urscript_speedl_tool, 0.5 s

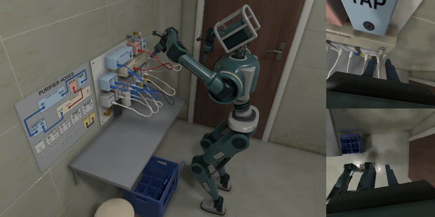R 318 712 1735, -16 99 5, 25 -1 97, 28. L -60 605 1545, -58 78 25, 39 -1 92, 28. Base. Camera 1763, 1 56 83, 100 -1 0

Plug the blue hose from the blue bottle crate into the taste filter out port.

speedl(in_tool([0.000, 0.000, 0.000, 0.00, 0.00, 0.00]), a=5) # right
rq_move(190) # right
speedl(in_tool([-0.035, -0.087, -0.158, -0.01, -0.14, 0.03]), a=5) # left
rq_move(190) # left
set_base([0.000, 0.000, 0.000])
